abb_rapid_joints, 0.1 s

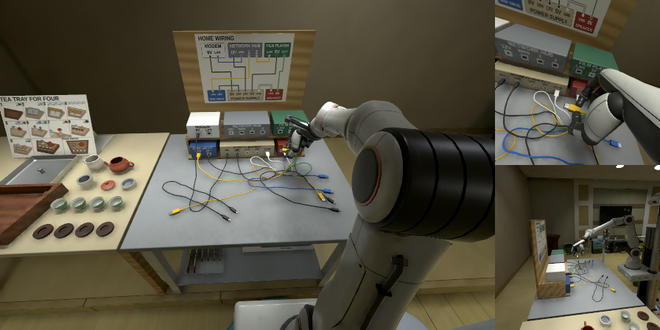R joints 13 9 106 21 35 -26, 681 -41 127, 6 30 -95, 98 -21 -1, 2, tips 25 50 154, 26 82 157, 9 64 89, -14 61 79, -31 59 72. Torso joints 378. Base. Head -2 42. Camera 25 153 651, 74 -3 -67, -3 -100 0
MoveAbsJ [13.2,9.3,106.1,21.5,35.2,-25.6], vmax, fine, tool0;
g_MoveTo 1.6;
Set_thumb [24.8,49.9,154.3];
Set_index [26.1,81.9,156.7];
Set_middle [9.4,63.7,89.4];
Set_ring [-14.0,61.3,79.2];
Set_little [-31.1,59.2,72.3];
Set_torso [377.7];
Set_base [0.0,0.0,0.0];
Set_head [-2.0,41.9];

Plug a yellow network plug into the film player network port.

MoveAbsJ [9.9,8.4,107.3,8.8,29.0,-2.4], vmax, fine, tool0;
g_MoveTo 0.0;
Set_thumb [25.7,56.7,152.0];
Set_index [27.2,75.1,153.6];
Set_middle [9.4,63.4,89.2];
Set_ring [-14.1,61.6,78.6];
Set_little [-30.5,59.0,73.1];
Set_base [-0.1,0.0,0.0];
